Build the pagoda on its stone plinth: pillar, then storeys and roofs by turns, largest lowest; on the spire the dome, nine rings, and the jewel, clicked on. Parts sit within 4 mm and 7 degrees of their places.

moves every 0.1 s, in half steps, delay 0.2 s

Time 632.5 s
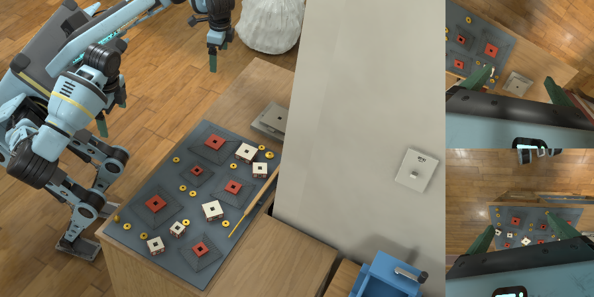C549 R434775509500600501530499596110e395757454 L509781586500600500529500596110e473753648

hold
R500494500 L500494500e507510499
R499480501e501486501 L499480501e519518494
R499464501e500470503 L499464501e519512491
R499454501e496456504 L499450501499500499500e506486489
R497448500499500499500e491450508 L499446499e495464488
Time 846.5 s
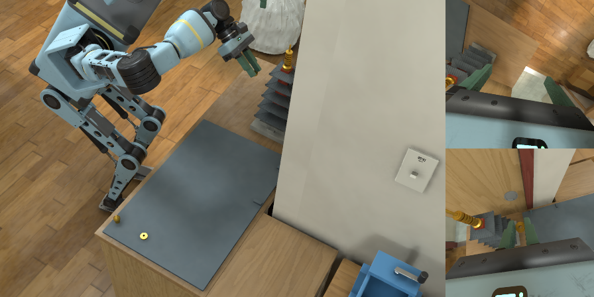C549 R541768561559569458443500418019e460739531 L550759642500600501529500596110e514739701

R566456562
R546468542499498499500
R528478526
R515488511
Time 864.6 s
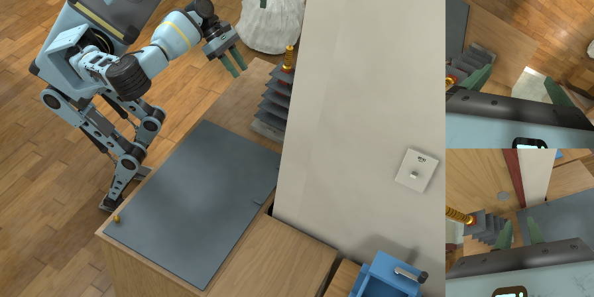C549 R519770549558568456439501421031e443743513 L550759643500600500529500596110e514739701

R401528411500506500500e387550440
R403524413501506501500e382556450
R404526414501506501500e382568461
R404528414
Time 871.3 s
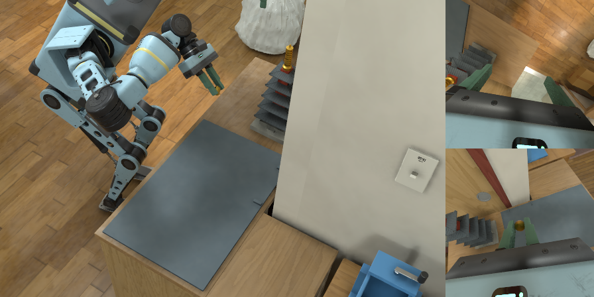C549 R515769544557568455438500421020e442752509 L550759642500600500529500596110e514739701

R592466582500496497500
R592466582500494497500
R592466582499494499500
R589466579499494499500
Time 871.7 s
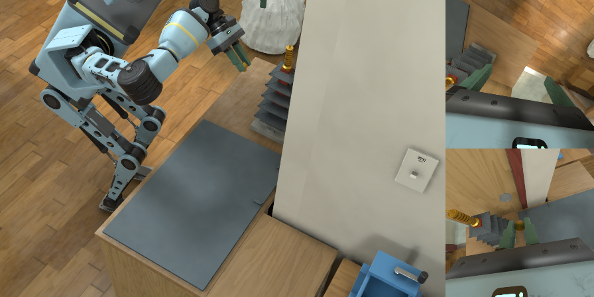C549 R536762562559568457440500420020e461746527 L550759642500600500529500596110e514739701

R580470571
R568476558501496499500
R546482539
R527488521
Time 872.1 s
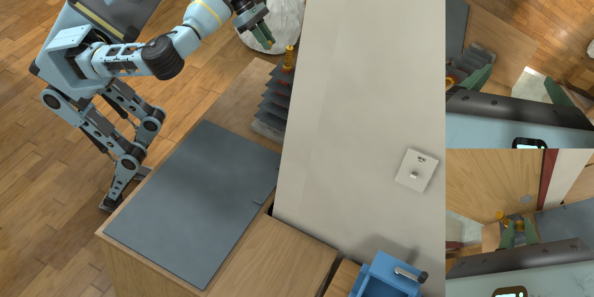C549 R551756576560568458442500418020e472742547 L550759643500600500529500596110e514739701

R514494509499498499500
R507498505
R504500502
R503500500
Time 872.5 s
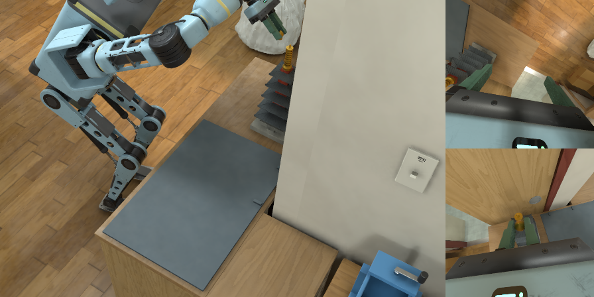C549 R557753581561568458444500417020e474741552 L550759642500600500529500596110e514739701

hold
R500500500
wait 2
R509500492
R519502485
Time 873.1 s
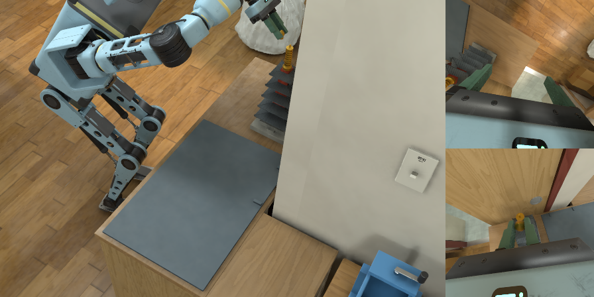C549 R557753581561568458444500417020e474741552 L550759642500600500529500596110e514739701

R528504480
R531504480
R522506486
R510510493
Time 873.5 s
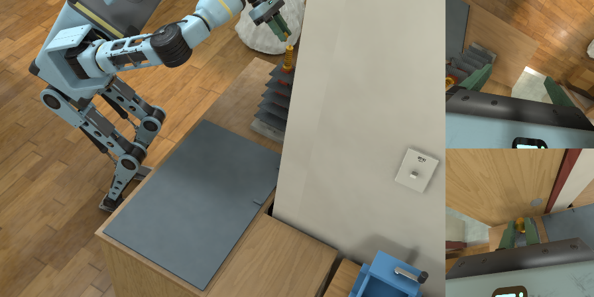C549 R563754577561568458443500418020e475742553 L550759642500600500529500596110e514739701

R503512497
R500512500
hold
hold
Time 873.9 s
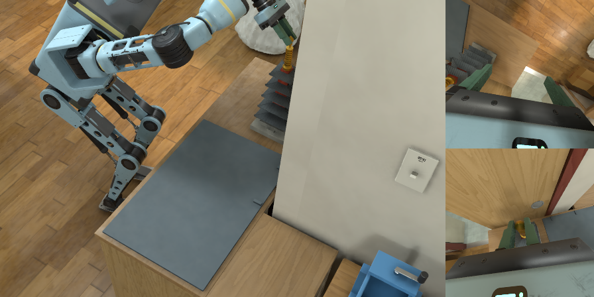C549 R564756576561567458444500417020e475744553 L550759642500600500529500596110e514739701

hold
R501504499
R501510499501500501500
R501514499
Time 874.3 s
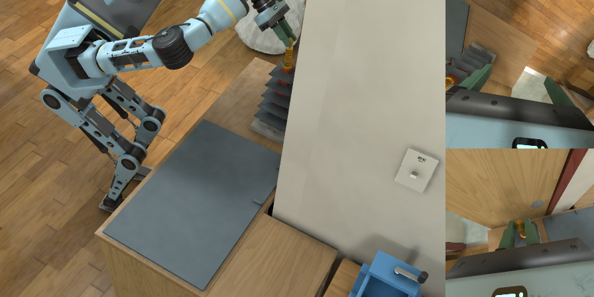C549 R564757576561568458444500417020e475744553 L550759642500600500529500596110e514739701

R501516499501500501500
R503520497501500504500
R506526497503500506500
R506532497
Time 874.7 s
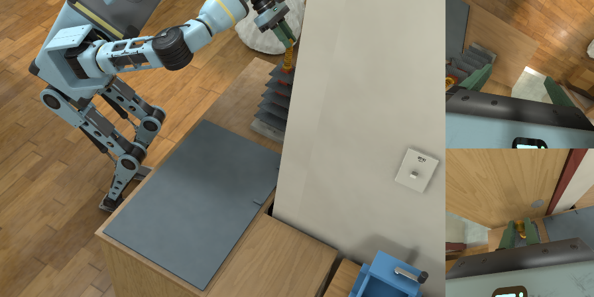C549 R564757576561568459444500417020e476745552 L550759643500600500529500596110e514739701

R507536496504500507500
R507534496
hold
hold
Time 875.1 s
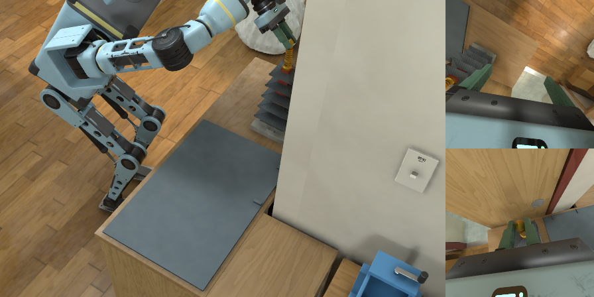C549 R565758576560569459443501418020e476745552 L549759643500600500529500596110e514739701

hold
R503522497501500504500
R501514499500500503500
R500506500499500501500
R500498500497500500500
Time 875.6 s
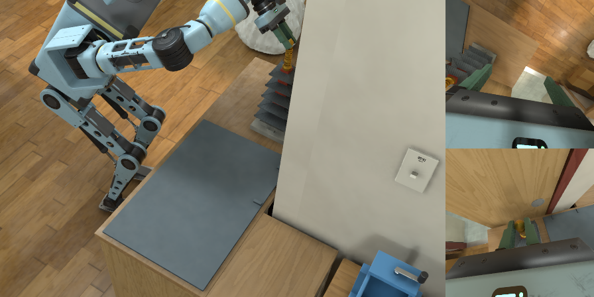C549 R565759576561568459444501417020e476745552 L550759643500600500529500596110e514739701

R499492499
R499488499
hold
R499494501
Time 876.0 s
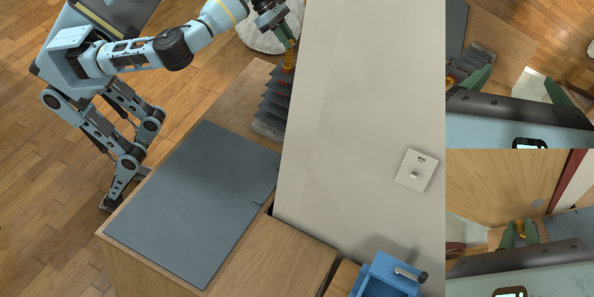C549 R565758576561568459444500417020e476745552 L550759642500600500529500596110e514739701

hold
hold
R499500499
R499504499
R500506500
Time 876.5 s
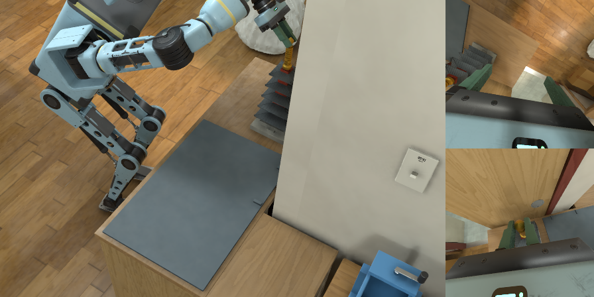C549 R564757576561568459444500417020e475744553 L550759642500600500529500596110e514739701

R500506500500500500515
R499504501
hold
R500502500
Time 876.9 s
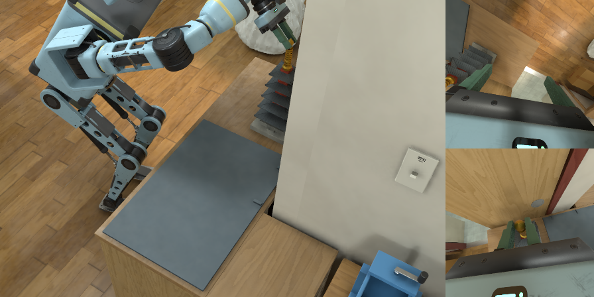C549 R564758576561568459444501417035e476745552 L550759642500600500529500596110e514739701

R500500500
R491494505
R479486513
R465476524
R452470530500500500512
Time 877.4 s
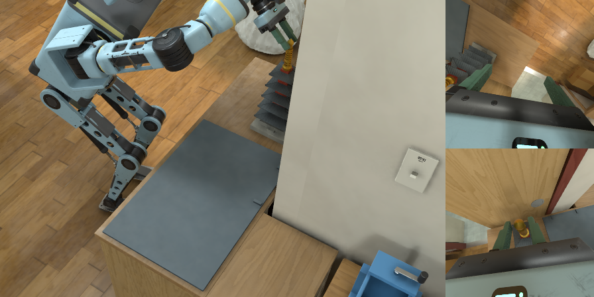C549 R562757577561568459444500417035e475744552 L550759642500600500529500596110e514739701

R437470529
R428470527500500500518e478470485
R426470526
R429472523500500500503
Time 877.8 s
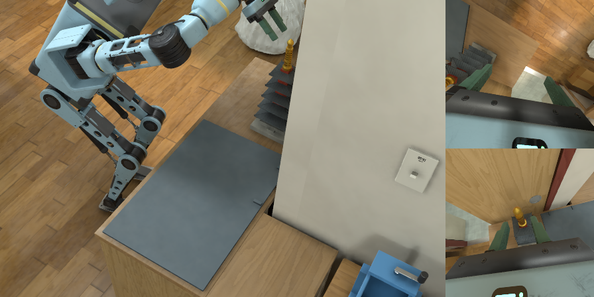C549 R549751584561568459444501417057e472739550 L550759642500600500529500596110e514739701

R447482518
R467488511
R486496505
R496498501
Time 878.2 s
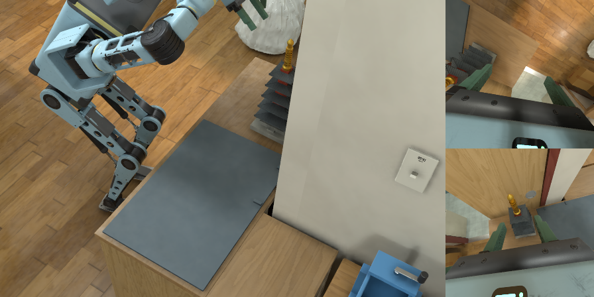C549 R538746588562567459444501417060e469735548 L550759643500600500529500596110e514739701

hold
hold
hold
hold
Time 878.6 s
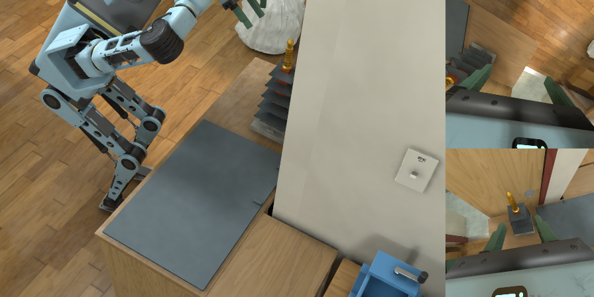C549 R537746588561568459444501417060e468735548 L550759642500600500529500596110e514739701

hold
hold
hold
hold
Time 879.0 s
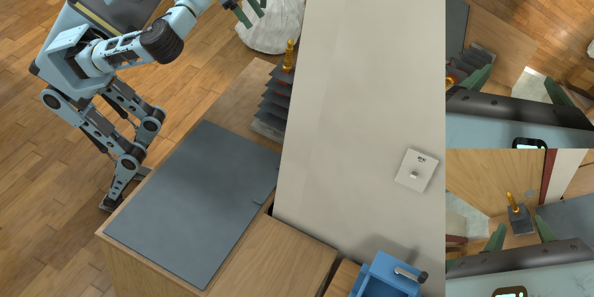C549 R537746588561568459444501417060e468735548 L550759642500600500529500596110e514739701

hold
hold
hold
hold
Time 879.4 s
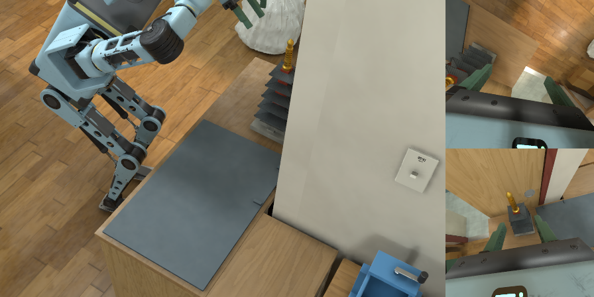C549 R537746588561568459444501417060e468735548 L550759642500600500529500596110e514739701

done
